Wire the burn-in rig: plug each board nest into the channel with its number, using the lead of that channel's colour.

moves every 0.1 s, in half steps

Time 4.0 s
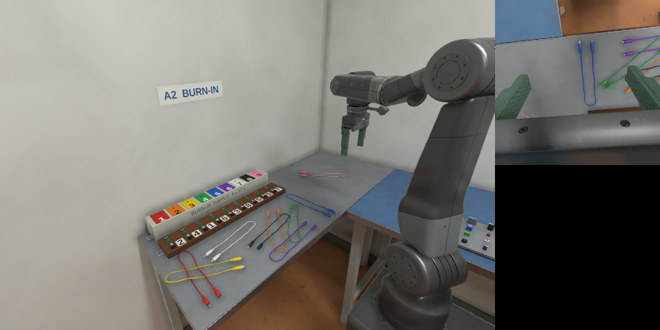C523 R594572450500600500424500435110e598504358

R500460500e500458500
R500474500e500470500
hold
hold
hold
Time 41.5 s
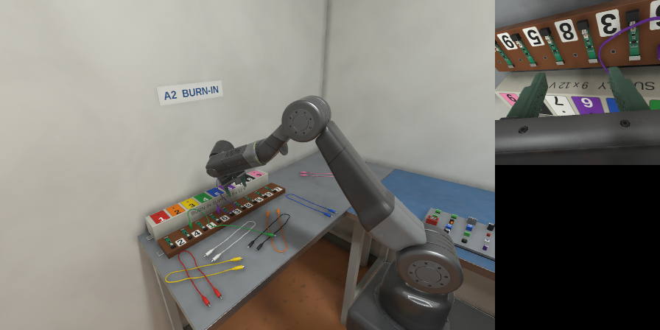C523 R481619468513591540416532456070e536527390

R563512418457478459500
R563510418454478461500
R563508418452478462500
R561508419452478465500
R561508419449478467500
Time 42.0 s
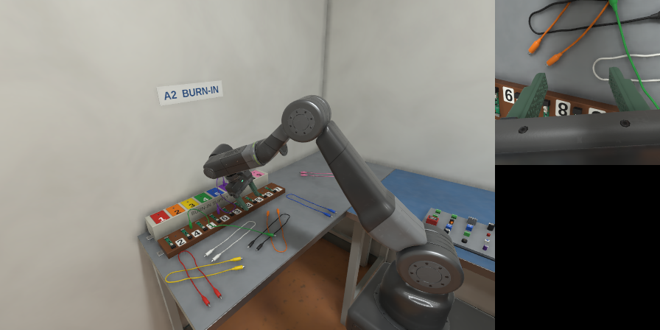C523 R498622444543590504444531423070e536527389

R561506419447480468500
R561508422446482471500
R559514423448482473500
R549522437456486479500
R532534459470492489500
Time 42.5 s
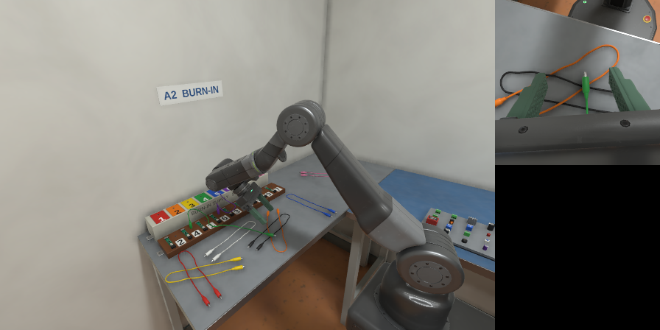C523 R512626425564573476461504408070e533530389

R517532479484496494500
R507516493
hold
hold
R500522500500504500460
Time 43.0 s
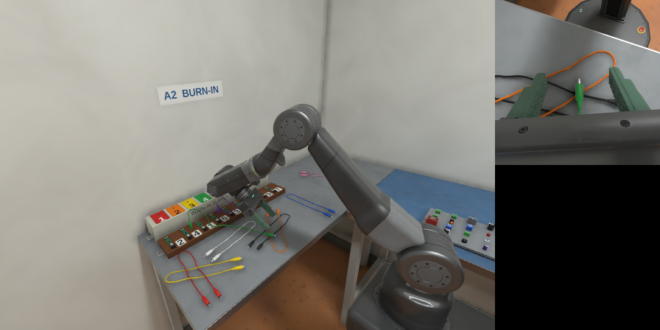C523 R514630424566571474462500407070e530532390

R499544503500506500460
R498554504500506500460
R499552503500506500460
R500546500500504500475
R502534499
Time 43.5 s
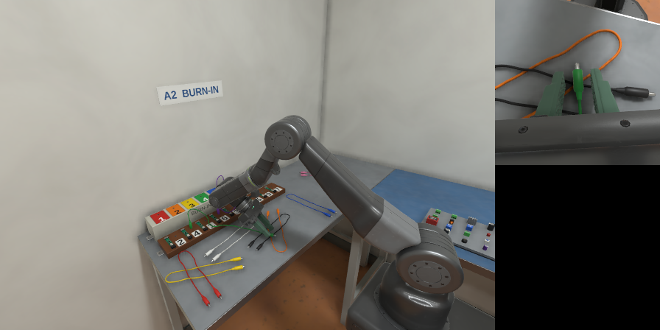C523 R513644424565570470458500409022e525540395

R502518499
hold
hold
R503498501501500502478
hold
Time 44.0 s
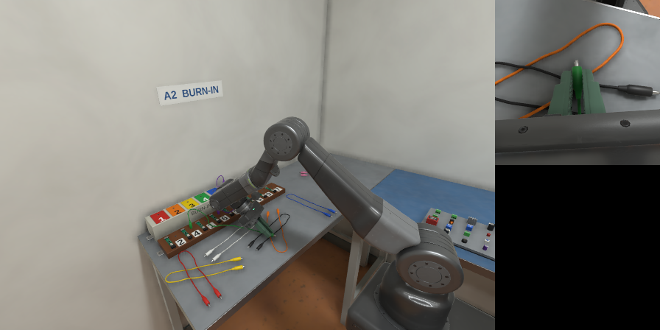C523 R513646424564571470458500409011e525541395

hold
R502500499
hold
hold
hold
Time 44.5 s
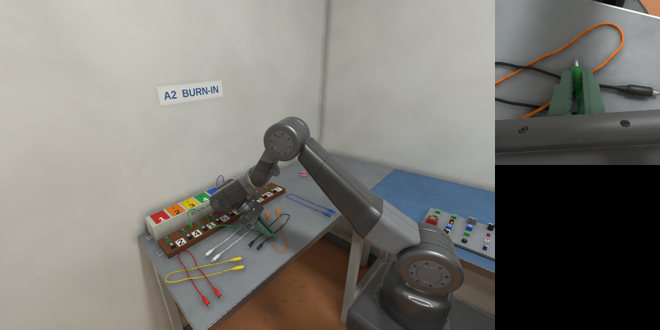C523 R513646424564571470458500409011e525541395

R500470500
R492442506505500504500
R470426523518504512500
R443426541531508520500
R420444557541512528500
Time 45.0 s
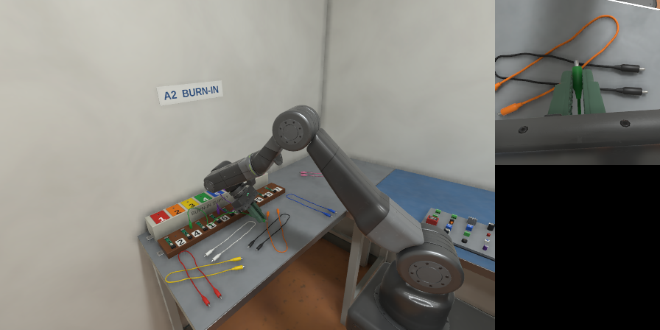C523 R504630431555582481453510412011e530533391

R408468568547514533500
R402478572546516536500
R399480572546516539500
R399480572545516542500
R400478570544518543500
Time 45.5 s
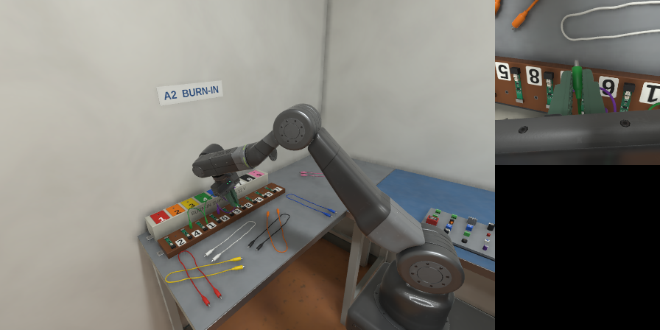C523 R476624450522597514434525429011e530532389

R402476572543518546500
R400476573542518547500
R399474572540516548500
R399474572537516550500
R402480569535514551500
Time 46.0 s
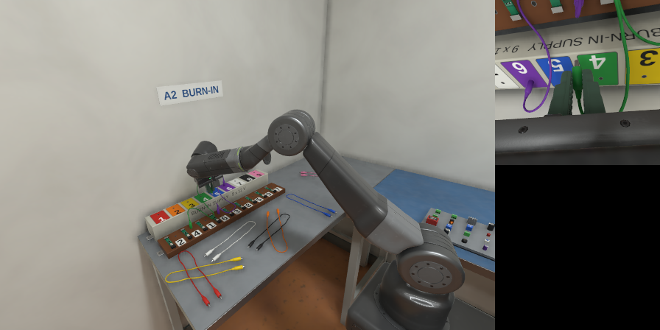C523 R449617470486587547415514450011e527535390

R410492564533512548500
R438514545524508535500
R465532524512504521500
R487526509
R499510503502500503500
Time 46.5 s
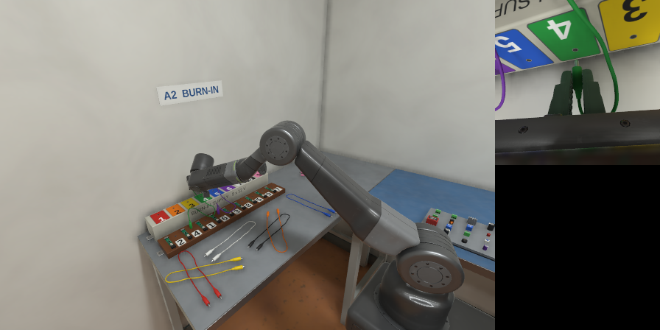C523 R436621478471575560410501456011e522543393

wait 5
R504498499
hold
R503498501
hold
R503498501
hold
hold
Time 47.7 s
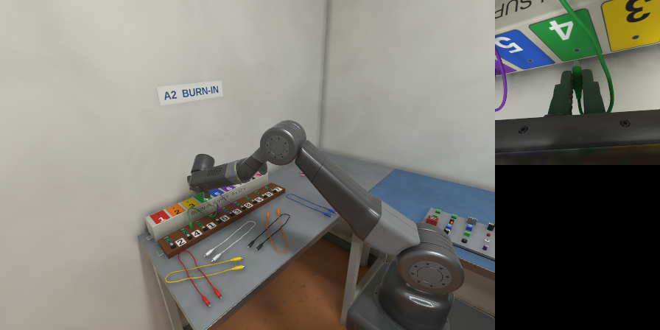C523 R437621479471575560410501456011e522543393

R502508503512502507500
R501516504522502511500
R499520498517498510500
R501516497
R502512499
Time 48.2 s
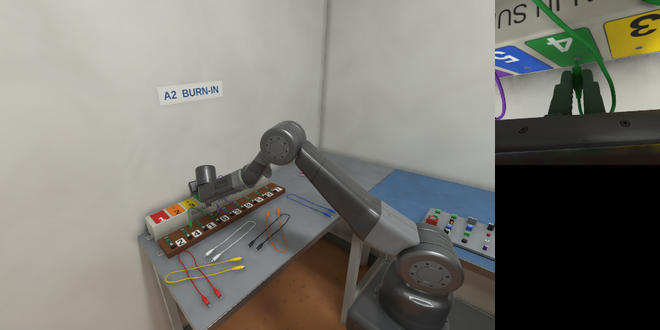C523 R436625479467566568410500456011e522543394

R503512498
R503516498
R503520501
R503524501
R503528501
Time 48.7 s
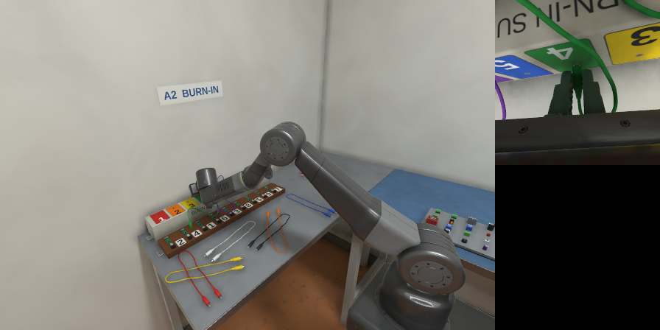C523 R436627479466565568410500456011e521544395

R503522501
hold
R503514501
R503506501
R503500501
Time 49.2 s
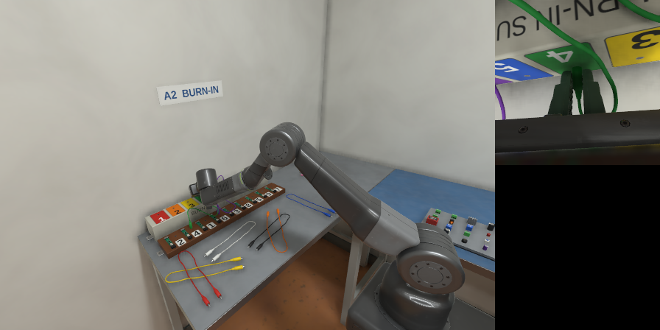C523 R436627479466565568410500456011e521544395

R503498501
R503496501
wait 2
R503498501500500500510
R503498501500500500517
hold
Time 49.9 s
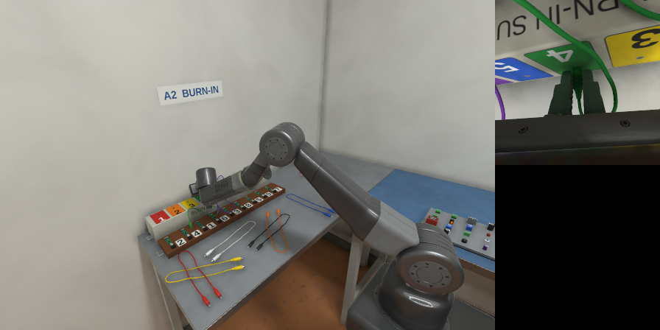C523 R436627479467566567410500456011e522544395

hold
hold
R504496495
R512480482
R522460468
